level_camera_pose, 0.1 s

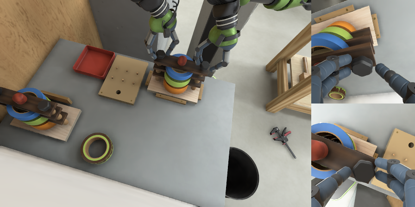R 50 508 447, 3 96 -27, -98 -3 -22, 37, tips 0 -28 145, 12 27 147, -12 26 146. L 216 507 401, -19 96 -20, 79 3 -61, 38, tips 0 28 145, 12 -26 146, -12 -27 147. Base. Camera 1521, 5 91 42, 100 -6 0
R513627362503596473402497478037t500500500i500500500m500500500 L554627350481596480579503439038t500500500i500500500m500500500 B500500500

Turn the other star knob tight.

R513627362502596473402497479036t500502500i500497499m500498500 L554627350481596480579503439037t500498500i500502500m500502500
